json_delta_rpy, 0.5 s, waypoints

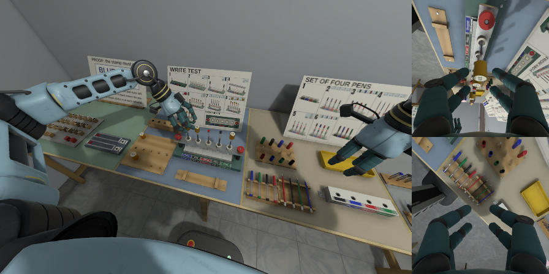R 391 -278 258, 0 0 -100, 76 -65 0, 30, tips 19 -23 131, 19 23 131, -19 24 131, -19 -23 131. L 480 181 194, 8 -52 -85, 98 17 -2, 38, tips 18 27 131, 19 -27 131, -19 -26 131, -19 26 131. Base. Head 15 50. Camera 128 20 566, 62 17 -77, 26 -97 0

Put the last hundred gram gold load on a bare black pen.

{"right": {"position": {"x": 0.0, "y": -0.1, "z": -0.1}, "rotation": {"roll": -0.1, "pitch": 0.0, "yaw": 0.0}, "thumb": {"thumb_x": 0.1, "thumb_y": -0.6, "thumb_z": 0.6}, "index": {"index_x": 0.0, "index_y": 0.6, "index_z": -0.1}, "middle": {"middle_x": 0.0, "middle_y": -0.4, "middle_z": -0.1}, "ring": {"ring_x": 0.0, "ring_y": 0.3, "ring_z": -0.1}}, "left": {"position": {"x": 1.6, "y": 33.3, "z": 18.9}, "rotation": {"roll": 0.0, "pitch": 0.0, "yaw": -0.5}, "thumb": {"thumb_x": 0.0, "thumb_y": 0.1, "thumb_z": 0.0}, "index": {"index_x": 0.0, "index_y": -0.1, "index_z": -0.1}, "middle": {"middle_x": 0.0, "middle_y": -1.1, "middle_z": 0.2}, "ring": {"ring_x": 0.0, "ring_y": 0.4, "ring_z": 0.3}}, "base": {"forward": 0.1, "left": 0.0, "turn_left": 0.0}, "head": {"pan": 0.0, "tilt": -0.1}}
